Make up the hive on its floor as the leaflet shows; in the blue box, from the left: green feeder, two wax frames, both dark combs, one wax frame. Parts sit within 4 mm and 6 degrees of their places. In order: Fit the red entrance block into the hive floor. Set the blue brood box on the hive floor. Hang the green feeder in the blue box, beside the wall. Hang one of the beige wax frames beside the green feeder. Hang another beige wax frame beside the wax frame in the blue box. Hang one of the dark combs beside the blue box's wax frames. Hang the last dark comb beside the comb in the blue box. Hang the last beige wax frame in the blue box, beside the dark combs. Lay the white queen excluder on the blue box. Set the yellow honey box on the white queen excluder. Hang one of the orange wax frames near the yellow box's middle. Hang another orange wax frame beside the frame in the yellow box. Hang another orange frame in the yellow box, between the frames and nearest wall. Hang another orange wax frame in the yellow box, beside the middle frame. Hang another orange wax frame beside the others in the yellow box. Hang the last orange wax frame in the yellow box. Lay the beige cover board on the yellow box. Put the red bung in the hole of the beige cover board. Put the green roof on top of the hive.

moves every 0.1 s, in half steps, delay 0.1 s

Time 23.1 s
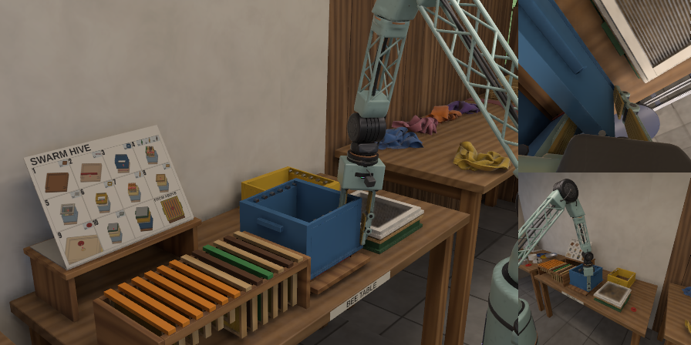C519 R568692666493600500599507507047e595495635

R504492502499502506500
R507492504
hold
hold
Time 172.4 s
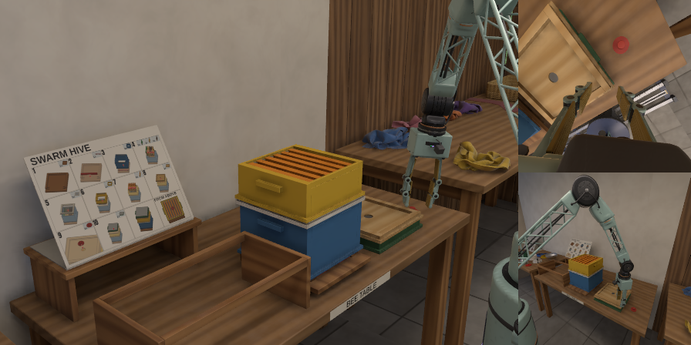C519 R632688726490600499599510506067e646505662

R499534502
R500536500
R500530500
R500520500
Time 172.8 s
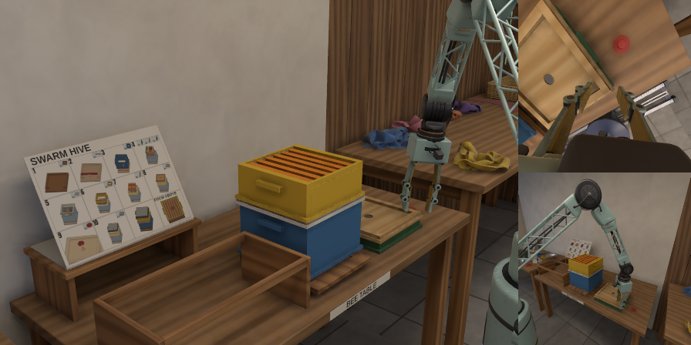C519 R631693727490600499599510506067e645509666

hold
R500504500
hold
R500500500500500500466
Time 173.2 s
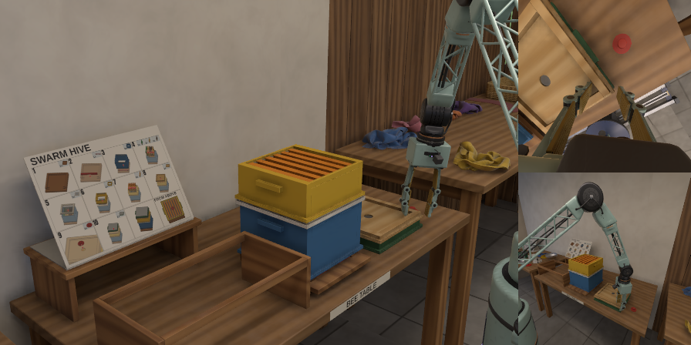C519 R631696727490600499599510506067e645510667

hold
hold
hold
hold
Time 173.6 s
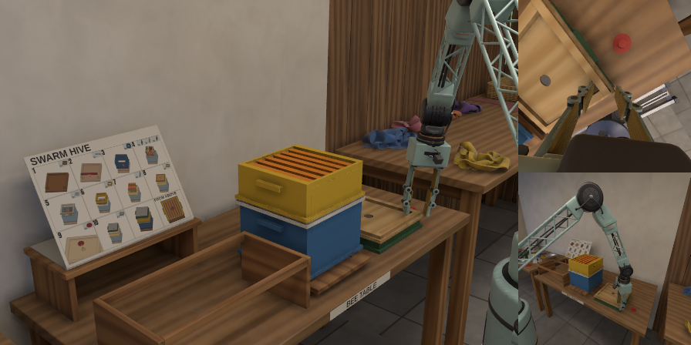C519 R631696726490600499599510506056e645510667

hold
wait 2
R500486500500500504500
R502466501499500506500
R500432500
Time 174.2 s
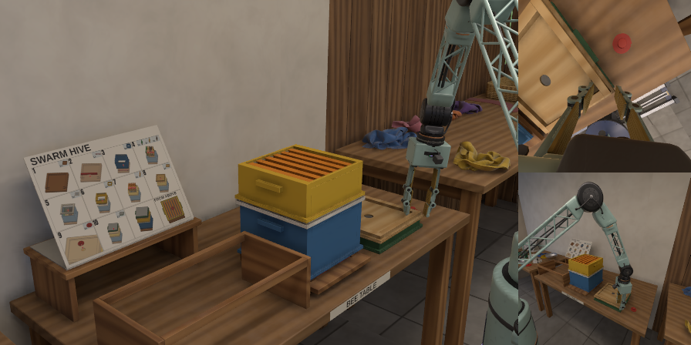C519 R632696727490600499599510506055e645510667

R500404500
R498388499500502504500
R498384499
R497384496
